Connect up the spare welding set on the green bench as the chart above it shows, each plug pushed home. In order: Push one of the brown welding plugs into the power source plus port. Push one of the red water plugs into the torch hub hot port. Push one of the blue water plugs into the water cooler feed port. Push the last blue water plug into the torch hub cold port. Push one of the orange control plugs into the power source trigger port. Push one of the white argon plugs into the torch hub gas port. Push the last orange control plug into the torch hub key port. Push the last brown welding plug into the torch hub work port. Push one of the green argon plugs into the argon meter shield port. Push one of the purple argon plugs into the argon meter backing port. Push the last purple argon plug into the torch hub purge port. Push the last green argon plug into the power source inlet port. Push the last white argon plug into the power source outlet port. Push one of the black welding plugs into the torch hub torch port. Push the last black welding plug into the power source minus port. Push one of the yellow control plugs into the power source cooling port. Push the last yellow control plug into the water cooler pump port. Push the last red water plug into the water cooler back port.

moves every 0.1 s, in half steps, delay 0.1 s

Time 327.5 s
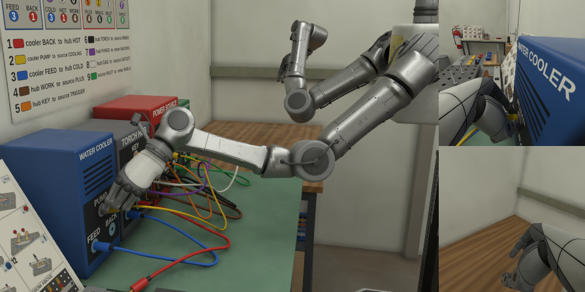C516 R566555710459591488479503598018t515527634i516575636m507547580r489543571e574572639 L440596463441580508510497599003t516463634i517436635m507451568r489453560e556580500

Lt505461480
L496504503t505461480
L498504502t505461480
Lt505461480
L496504501t505461480
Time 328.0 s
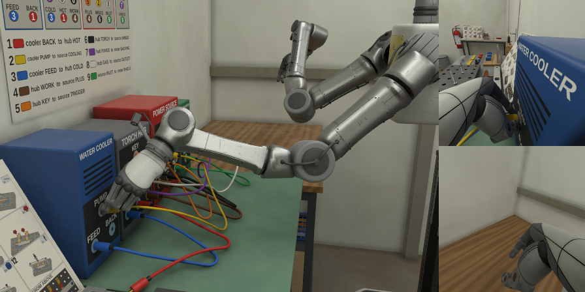C516 R566555710459591488479503598018t515527634i516575636m507547580r489543571e574572639 L441596463441580508510497599003t516463634i517436635m507451568r489453560e556581500

L490504503t505461480
L484504504t505461480
L479504505t505461480
L475504506t505461480
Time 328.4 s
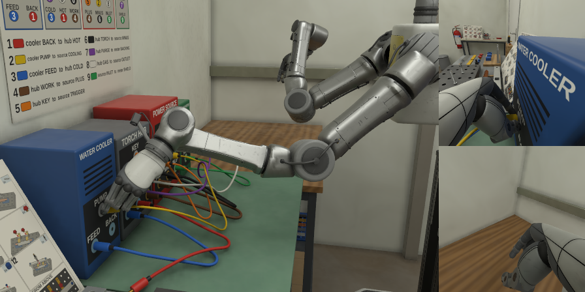C516 R566555710459590488479503598018t515527634i516575636m507547580r489543571e574572639 L440596463441581508510497599003t516463634i517436635m507451568r489453560e555579501

Lt505461480
Lt505461480
L484504504t505461480
L492504501t505461480e501500494
